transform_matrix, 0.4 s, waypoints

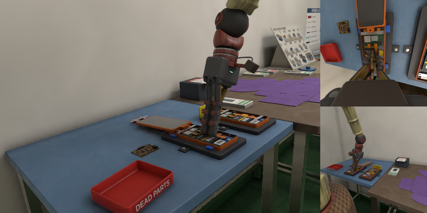R 360 328 840, -14 34 -93, 35 -86 -37, 0. Base. Camera -174 650 1088, 91 -32 -28, -35 -93 -8
matrix: 0.926 0.350 -0.144 0.360 0.378 -0.861 0.340 0.328 -0.005 -0.369 -0.929 0.840; gripper: 0.000
base: 0.000 0.000 0.000

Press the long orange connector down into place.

matrix: 0.925 0.351 -0.142 0.360 0.379 -0.860 0.341 0.328 -0.003 -0.370 -0.929 0.844
